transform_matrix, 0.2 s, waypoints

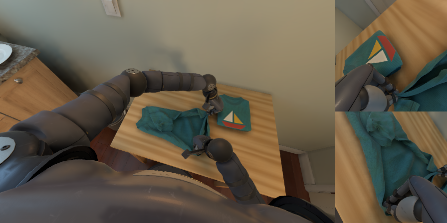R 266 -95 814, -29 -11 -95, 88 36 -31, 0, tips 13 46 124, 22 50 126, 5 48 125, -13 46 122, -27 49 109. L 498 -138 813, 1 18 -98, 3 98 18, 0, tips 15 -43 124, 22 -52 126, 3 -46 124, -13 -47 122, -28 -49 109. Camera 115 14 1430, 48 11 -87, 22 -98 0
right matrix: -0.373 0.882 -0.288 0.266 0.928 0.357 -0.111 -0.095 0.005 -0.309 -0.951 0.814; gripper: 0.000; thumb: 0.013 0.046 0.124; index: 0.022 0.050 0.126; middle: 0.005 0.048 0.125; ring: -0.013 0.046 0.122; little: -0.027 0.049 0.109
left matrix: -0.999 0.034 0.012 0.498 0.035 0.984 0.176 -0.138 -0.006 0.176 -0.984 0.813; gripper: 0.000; thumb: 0.015 -0.043 0.124; index: 0.022 -0.052 0.126; middle: 0.003 -0.046 0.124; ring: -0.013 -0.047 0.122; little: -0.028 -0.049 0.109

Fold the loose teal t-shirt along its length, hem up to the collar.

right matrix: -0.399 0.882 -0.250 0.265 0.917 0.386 -0.101 -0.095 0.007 -0.269 -0.963 0.815; gripper: 0.019; thumb: 0.015 0.024 0.125; index: 0.021 0.069 0.127; middle: 0.004 0.070 0.126; ring: -0.014 0.071 0.123; little: -0.029 0.071 0.110
left matrix: -0.999 0.033 0.012 0.498 0.035 0.984 0.176 -0.138 -0.006 0.176 -0.984 0.814; thumb: 0.021 -0.081 0.100; index: 0.018 -0.025 0.112; middle: 0.005 -0.036 0.118; ring: -0.013 -0.048 0.122; little: -0.028 -0.050 0.109
